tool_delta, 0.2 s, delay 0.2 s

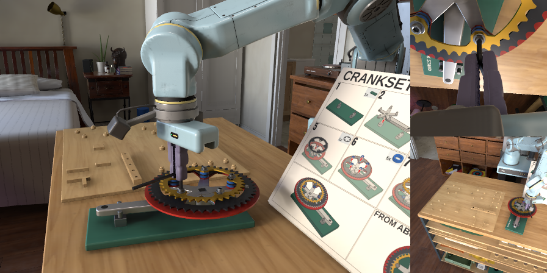R -43 215 521, 1 100 0, 66 0 -75, 5. Base. Camera 1156, 0 29 96, 100 -1 0

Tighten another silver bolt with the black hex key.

R500502493500500482495 B500500500
